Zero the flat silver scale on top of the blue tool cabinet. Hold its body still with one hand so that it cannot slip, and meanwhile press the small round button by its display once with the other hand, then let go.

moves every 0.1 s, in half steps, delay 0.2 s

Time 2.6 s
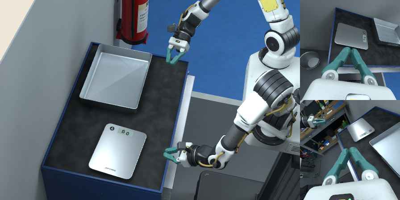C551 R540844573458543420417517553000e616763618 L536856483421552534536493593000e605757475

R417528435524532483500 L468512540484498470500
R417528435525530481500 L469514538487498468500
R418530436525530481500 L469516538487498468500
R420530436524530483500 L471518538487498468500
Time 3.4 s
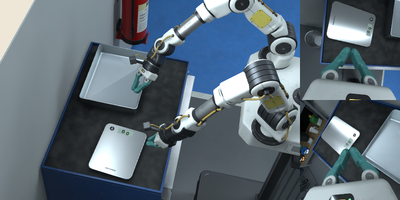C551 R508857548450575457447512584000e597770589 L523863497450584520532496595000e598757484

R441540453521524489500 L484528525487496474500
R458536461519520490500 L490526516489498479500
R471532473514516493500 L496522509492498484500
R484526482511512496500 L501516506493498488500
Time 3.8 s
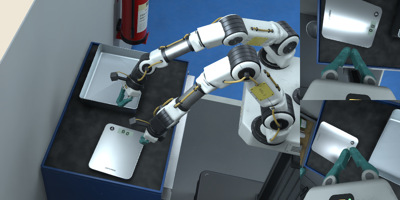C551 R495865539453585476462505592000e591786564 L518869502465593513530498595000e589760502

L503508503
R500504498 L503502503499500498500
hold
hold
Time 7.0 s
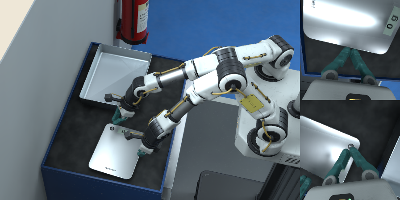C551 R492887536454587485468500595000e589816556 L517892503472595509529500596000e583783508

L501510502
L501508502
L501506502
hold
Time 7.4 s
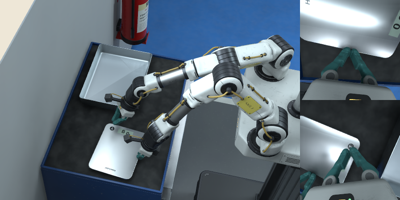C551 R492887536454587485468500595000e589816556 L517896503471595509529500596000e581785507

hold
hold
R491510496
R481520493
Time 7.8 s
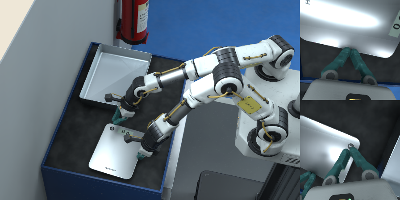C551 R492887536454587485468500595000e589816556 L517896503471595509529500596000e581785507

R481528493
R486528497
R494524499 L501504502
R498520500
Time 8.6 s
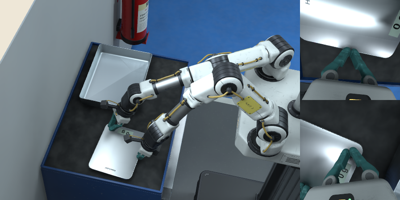C551 R488895534454587485468500595000e586828559 L517896503471595509529500596000e581785507

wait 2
R505482503
R509462506
R520434513
R530422519500500500540 L501502502
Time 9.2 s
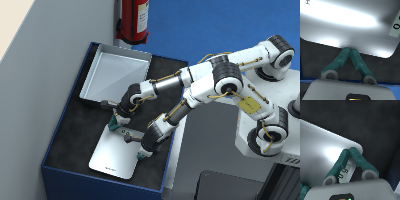C551 R488895534454587485468500595000e586828559 L517896503471595509529500596000e581785507

R540416524500500498540 L506482501
R545422529500500498540 L511458498500502500540
R547428529500500498540 L524426493500502500540
R547436527500500500540 L540408489500500500540
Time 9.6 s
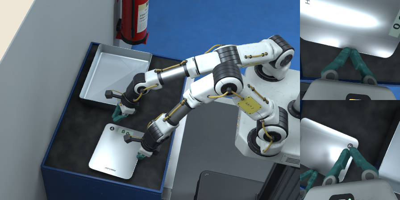C551 R493882537453587484468500595000e591812556 L517895503471595509529500596000e581785507

R540448524500500500540 L551400485500500500540
R530460519500500498535 L554404482498500500540
R519474515 L549420483499500498540
R512484509 L540438487499500498532
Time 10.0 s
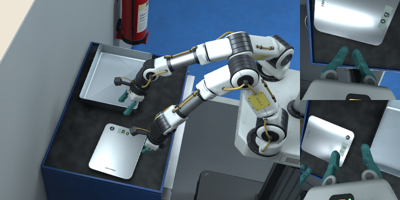C551 R501869542453587484468500595051e599797557 L523879501471595509530500595021e594775507

L525464491500500498500
hold
hold
hold
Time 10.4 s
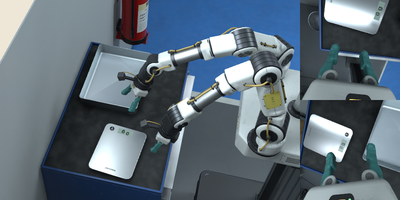C551 R503866544454587484468500595072e601794558 L531867498471595509530500595059e607769505

hold
hold
hold
hold
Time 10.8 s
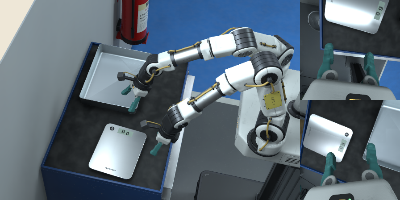C551 R503866544454588484468500595072e601794558 L531867498472595509530500595072e607769505

hold
hold
hold
hold
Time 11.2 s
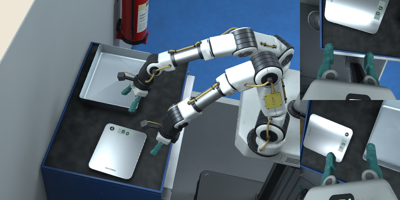C551 R503866544454588484468500595072e601794558 L531867498472595509530500595072e607769505

hold
hold
hold
hold
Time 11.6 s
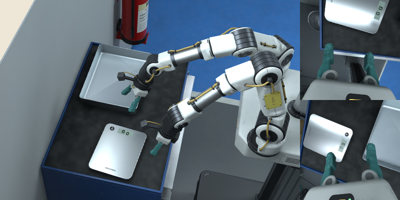C551 R503866544454588484468500595072e601794558 L531867498472595509530500595072e607769505

done
